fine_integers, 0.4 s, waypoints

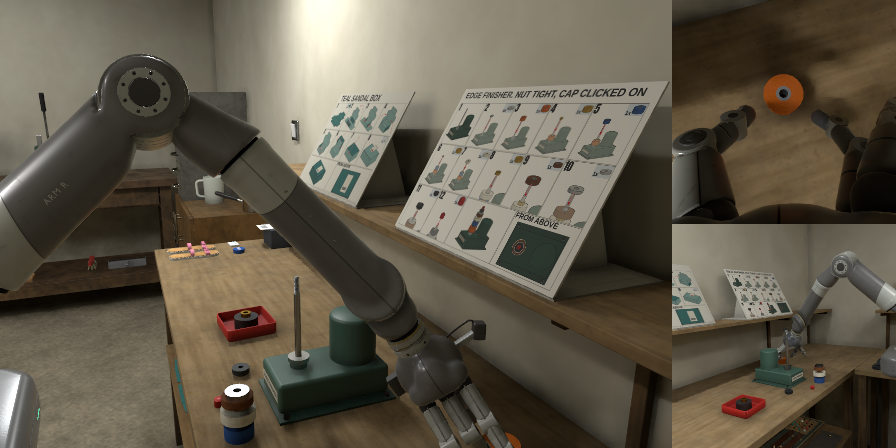R 759 -115 52, 52 -24 -82, -42 -91 0, 71, tips 0 -49 176, 30 122 159, 0 46 178, -30 124 157. Camera 264 -660 543, 42 88 -23, 90 -43 0
75879,-11488,5218,28100,-6207,8824,7135,0,-4860,17559,3034,12212,15930,0,4605,17799,-3034,12449,15724

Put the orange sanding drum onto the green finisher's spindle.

78677,-12722,3552,28096,-6197,8859,4828,0,-3637,17560,3034,12512,15730,0,3376,17801,-3034,12433,15740
